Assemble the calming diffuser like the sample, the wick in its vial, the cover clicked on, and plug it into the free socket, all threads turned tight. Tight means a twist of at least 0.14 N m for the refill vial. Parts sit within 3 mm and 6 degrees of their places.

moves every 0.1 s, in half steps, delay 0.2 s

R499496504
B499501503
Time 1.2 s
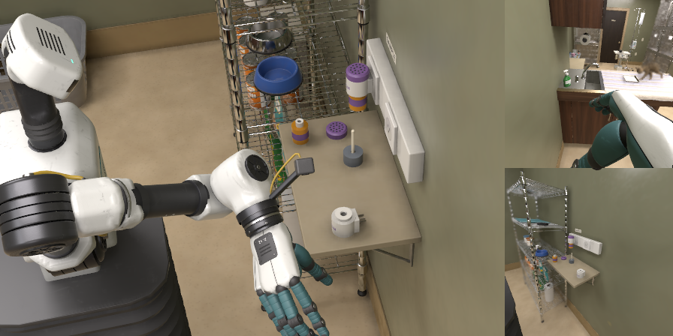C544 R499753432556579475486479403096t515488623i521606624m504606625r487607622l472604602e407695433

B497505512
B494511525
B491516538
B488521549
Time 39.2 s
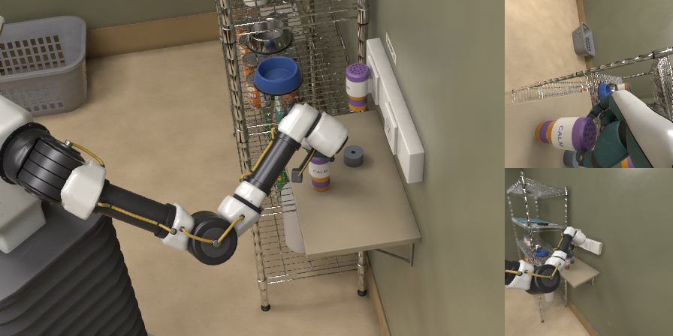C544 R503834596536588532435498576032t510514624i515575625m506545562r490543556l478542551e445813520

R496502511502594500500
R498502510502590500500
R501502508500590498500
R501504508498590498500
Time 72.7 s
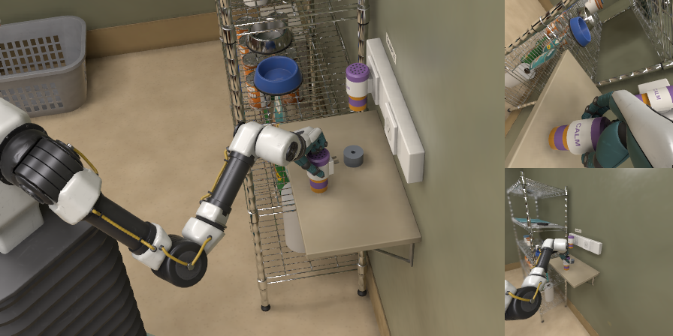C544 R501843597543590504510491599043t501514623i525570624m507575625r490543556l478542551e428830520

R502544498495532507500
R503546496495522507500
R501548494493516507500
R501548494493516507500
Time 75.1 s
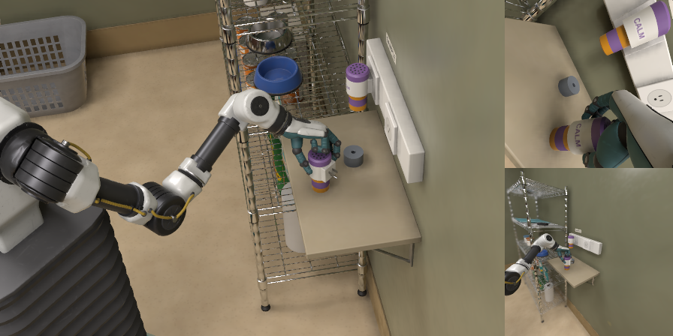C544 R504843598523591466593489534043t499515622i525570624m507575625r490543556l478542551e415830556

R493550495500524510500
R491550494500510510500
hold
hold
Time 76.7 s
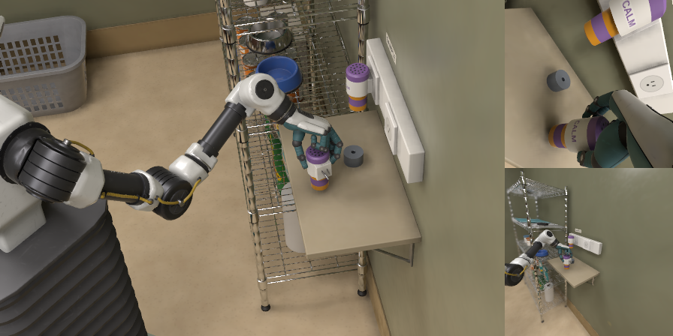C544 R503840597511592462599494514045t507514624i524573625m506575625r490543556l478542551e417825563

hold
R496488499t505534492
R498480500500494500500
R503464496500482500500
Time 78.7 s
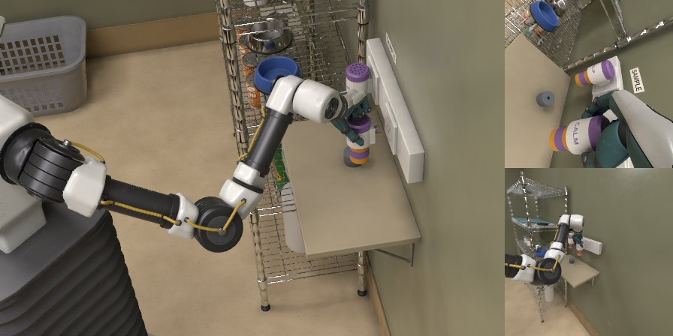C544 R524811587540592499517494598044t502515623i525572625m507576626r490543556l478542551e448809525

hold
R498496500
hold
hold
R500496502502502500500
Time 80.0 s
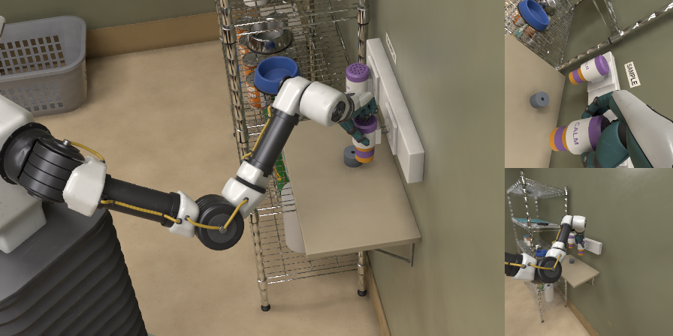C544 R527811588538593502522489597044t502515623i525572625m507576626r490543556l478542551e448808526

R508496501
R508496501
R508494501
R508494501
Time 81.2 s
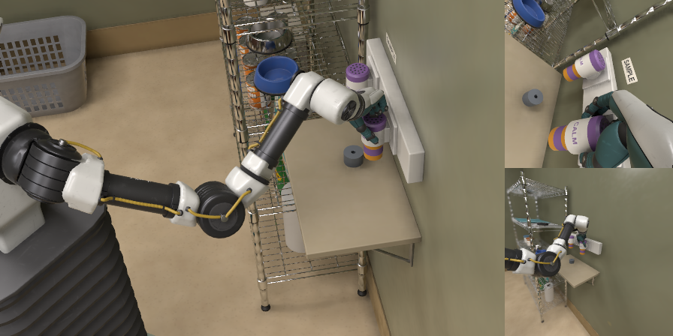C544 R532811589537593502522489597045t504513623i525571625m507575625r490543556l478542551e450805531

Rt504535492i498487496m499484495
hold
hold
R500496500500500500500
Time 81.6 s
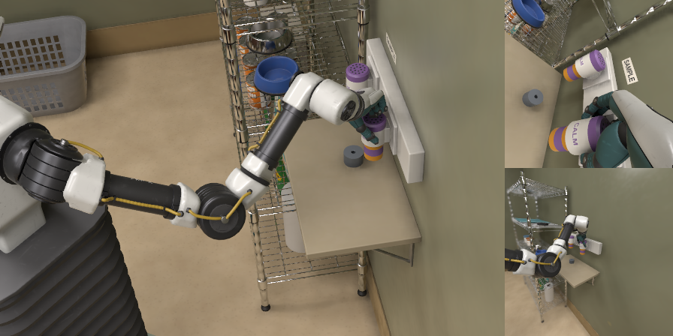C544 R532811589538593502522489597044t502513623i526570625m507575625r490543556l478542551e450805530

R500496498t508547485i496482494m499478491
Rt511554479i495478492m498474489
Rt512557477i495475491m498471488
hold
R502496500i495475491
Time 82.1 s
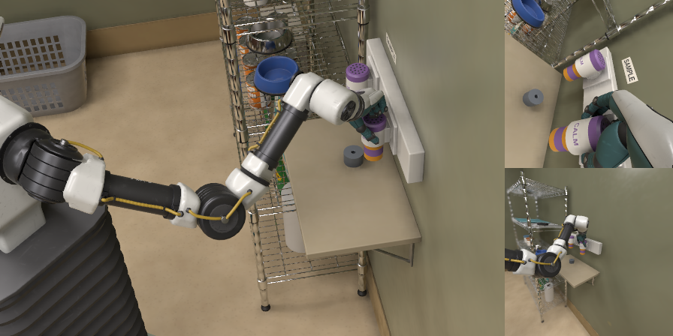C544 R532811589537593502523489597043t501514622i526570625m507575625r490543556l478542551e450805530

hold
R504496501
R508496501
R512496502
R516496501
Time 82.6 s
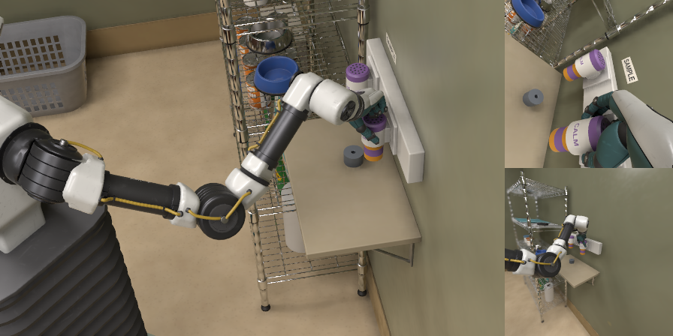C544 R532811589537593502523489597043t500514623i526570625m507574625r490543556l478542551e450805530

R520496502
R524498502t518558476i495474491m498471488
R524498500
R526498501
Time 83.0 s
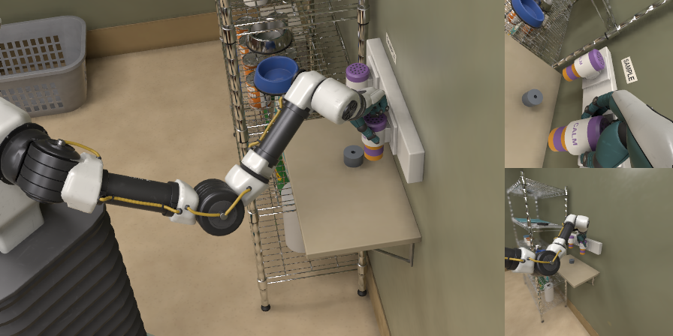C544 R533811589537593502523489597043t503513623i526570625m508573625r490543556l478542551e450804532

hold
hold
R522502502
hold
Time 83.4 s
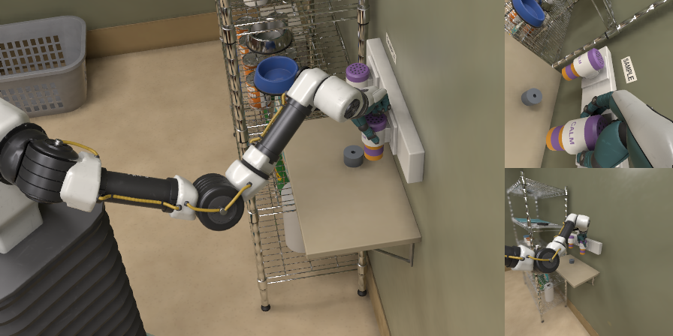C544 R534810589537593501522490597044t508512624i528570625m510572625r490543556l478542551e451803534

hold
R516502501
R510502500
R504502499
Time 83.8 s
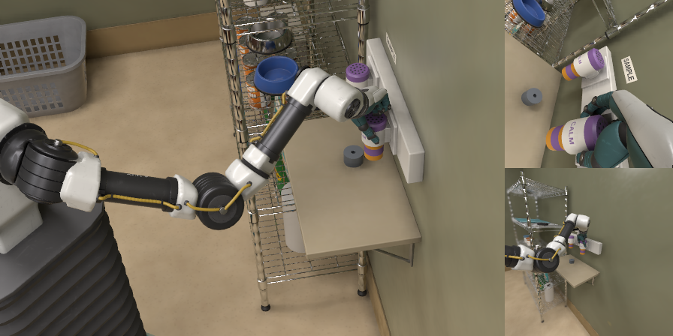C544 R534810589537593501522490597044t508512624i528570625m510572625r490543556l478542551e451802534

R496502497
R492502497
R492500499
R492500499
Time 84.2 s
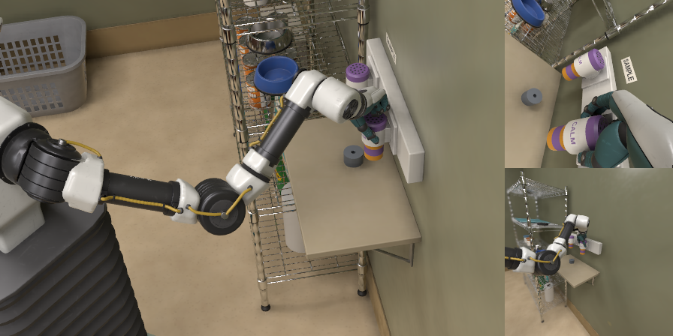C544 R533810589537593502522489597044t506513624i527570625m509573626r490543556l478542551e450804532

Rt516557475m496470486
hold
hold
R496494499500500500500
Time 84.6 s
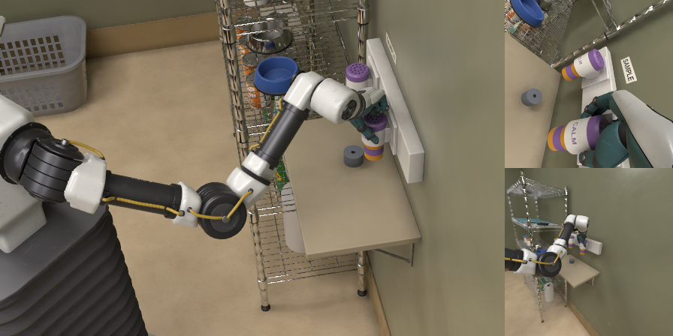C544 R533810589538593502523489597043t505514623i527571625m508574626r490543556l478542551e450805530

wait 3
Rt510538491i496483495m498480493
Rt502507500i499497500m500496500
Rt500498500i500502500m500501500
Rt500497500i500504500m501503500
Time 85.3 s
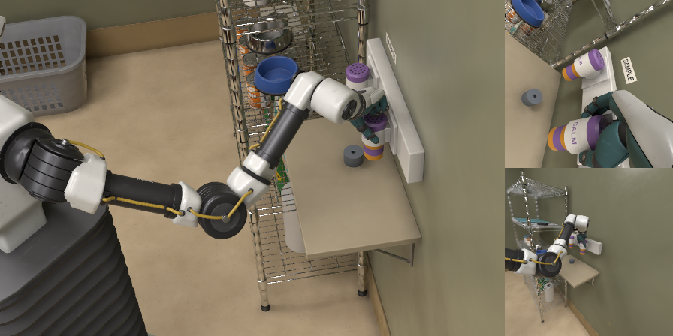C544 R533810589538593502522489597044t505514623i526571625m508574626r490543556l478542551e450805530

R496496499t502494499i500507499m500507499r500499501l500499501
Rt507493500i499512500m499511499r500499502l501497503
Rt508497501i498508500m498508499r500498506l501497504
Rt507502501m499502499r500499504l501499505
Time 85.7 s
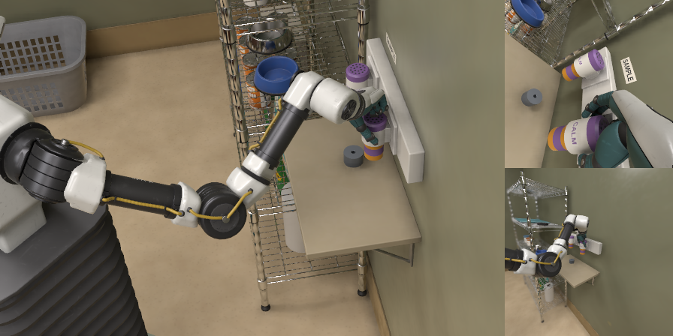C544 R532810589538593502523489597055t506509623i527577625m508580626r490543556l478542551e450805530

R494496499t504494501i498510500m499508500r500498504l500500504
R488498498t502490500i499513500m500511500r500498504l500500502
R480496496l500500502
R470492497t501495500r500500502
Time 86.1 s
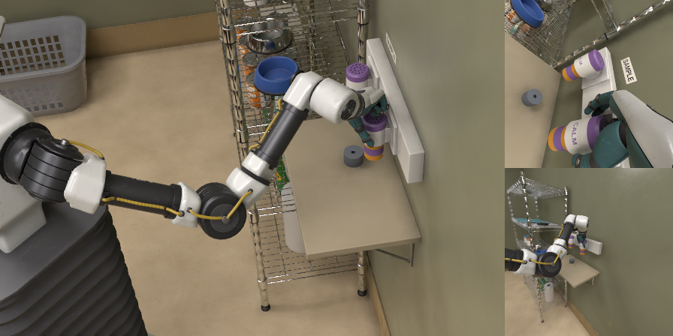C544 R532810589538593502523489597070t514504624i524589626m506589626r490540562l478540556e450805530

R458484495r500500502l500500502
R446480494i500501500r500501501
R434476492r500501501
R422472492r500501501l501500501
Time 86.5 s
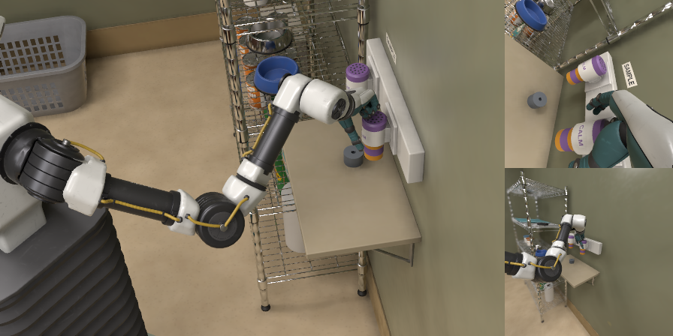C544 R526809588538593502523489597085t515496624i524596625m507596625r490539565l478539558e449808526

R417468489
R418470491
R428474493
R446480494
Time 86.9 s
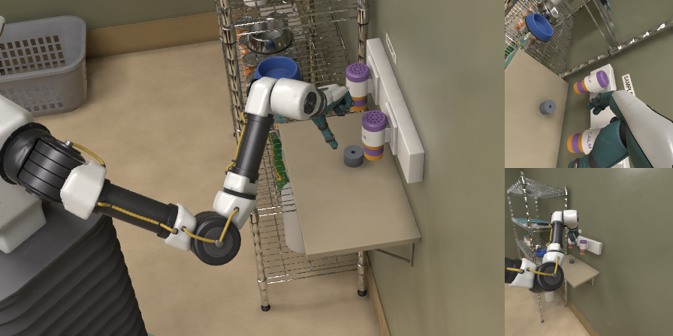C544 R512804586538592502523488597085t515497624i524597625m507597625r490540566l479539560e447810517

R468486496
R484492499
R494496501
hold
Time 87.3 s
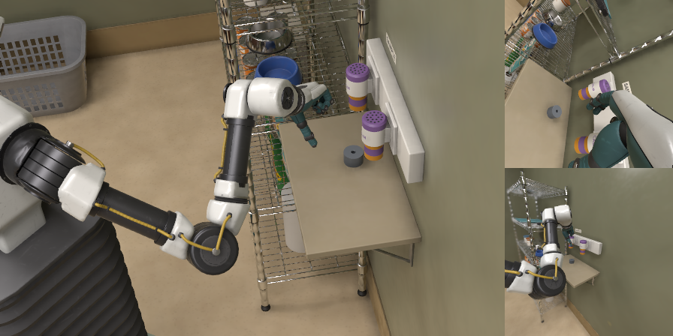C544 R502801584538592502523489597085t515497624i524597625m507597625r490540566l479539560e446810510

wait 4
R498496502
hold
hold
hold
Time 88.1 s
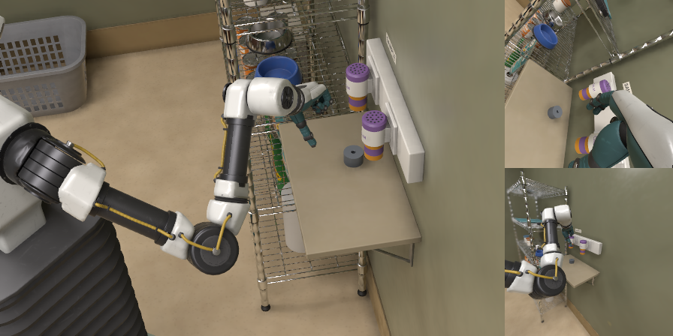C544 R502801585538593502523489597085t515497624i524597625m507597625r490540566l479539560e446810510

hold
hold
hold
hold
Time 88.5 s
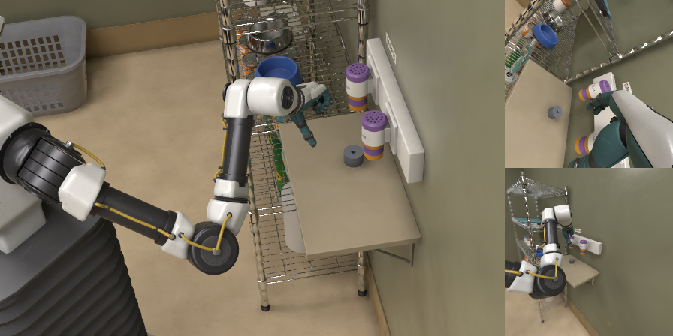C544 R502801585538593502523489597085t515497624i524597625m507597625r490540566l479539560e446810511

hold
hold
hold
hold
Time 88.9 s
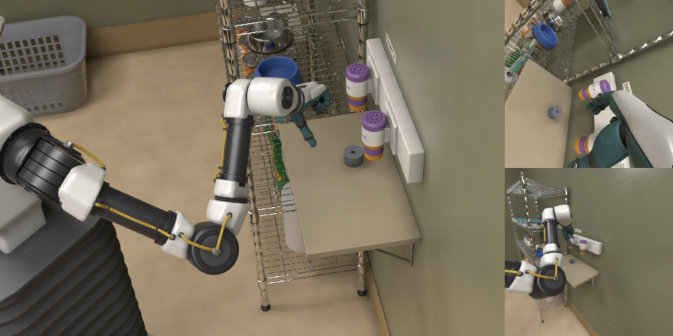C544 R502801585538593502523489597085t515497624i524597625m507597625r490540566l479539560e446810511

done
